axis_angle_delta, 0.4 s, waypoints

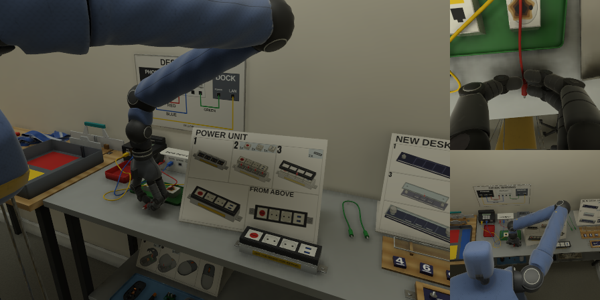R 535 -141 21, 5 -1 -100, -17 -99 0, 3, tips 0 -15 159, 15 7 160, -15 14 160. Base. Camera -187 -763 593, 83 40 -38, 43 -90 0

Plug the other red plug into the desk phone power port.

position: 0.2 0.2 1.6; rotation: 0.22 0.59 -0.77 2.6; gripper: 0.0; thumb: 0.0 0.3 -0.1; index: 0.0 -0.3 -0.2; middle: 0.0 -0.2 -0.1
